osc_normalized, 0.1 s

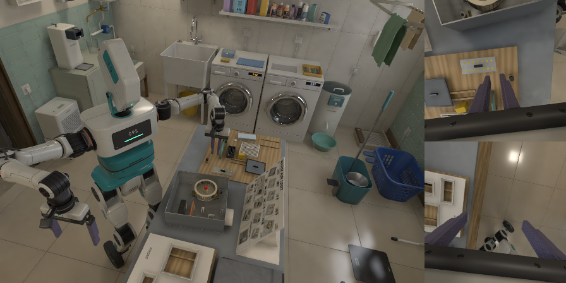R 449 -409 270, 0 0 -100, -82 -58 0, 128. L 336 389 138, 0 0 -100, -82 -57 0, 22. Base. Camera 1095 -477 1105, -53 58 -61, 70 71 7

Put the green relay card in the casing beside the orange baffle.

[0.000, 0.000, 0.000, 0.000, 0.000, 0.000, -1.00, -0.068, 0.133, -0.004, 0.003, 0.013, -0.020, 0.66, 0.000, 0.000, 0.000]
